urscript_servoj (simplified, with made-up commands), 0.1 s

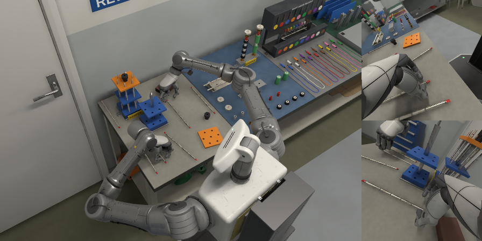R joints 75 51 -62 69 120 -78 -48, 705 -217 39, -21 3 -98, 14 99 0, 25, tips 15 22 122, 17 79 124, 6 47 81, -10 43 71. L joints 51 36 -40 127 90 -92 -2, 449 37 22, -19 16 -97, 9 99 14, 6, tips 17 -35 123, 18 -67 124, 7 -46 76, -11 -43 68. Torso joints 567. Base. Camera -240 538 1362, 47 -42 -78, -65 -76 1
right: servoj([1.3003, 0.8885, -1.0752, 1.2097, 2.1018, -1.3617, -0.8348])
right: rq_move(194)
right: set_thumb([0.015, 0.022, 0.122])
right: set_index([0.017, 0.079, 0.124])
right: set_middle([0.006, 0.047, 0.081])
right: set_ring([-0.010, 0.043, 0.071])
left: servoj([0.8909, 0.6297, -0.6930, 2.2120, 1.5639, -1.6088, -0.0305])
left: rq_move(241)
left: set_thumb([0.017, -0.035, 0.123])
left: set_index([0.018, -0.067, 0.124])
left: set_middle([0.007, -0.046, 0.076])
left: set_ring([-0.011, -0.043, 0.068])
set_torso([0.567])
set_base([0.000, 0.000, 0.0000])

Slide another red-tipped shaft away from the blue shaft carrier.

right: servoj([1.2908, 0.8810, -1.0730, 1.2009, 2.1002, -1.3630, -0.8485])
right: rq_move(215)
right: set_thumb([0.015, 0.026, 0.122])
right: set_index([0.018, 0.069, 0.124])
left: servoj([0.9003, 0.6309, -0.6895, 2.2131, 1.5727, -1.6138, -0.0226])
left: rq_move(243)
left: set_thumb([0.018, -0.035, 0.123])
left: set_index([0.018, -0.066, 0.123])
left: set_middle([0.007, -0.046, 0.079])
left: set_ring([-0.011, -0.043, 0.070])
set_base([0.000, 0.000, 0.0001])
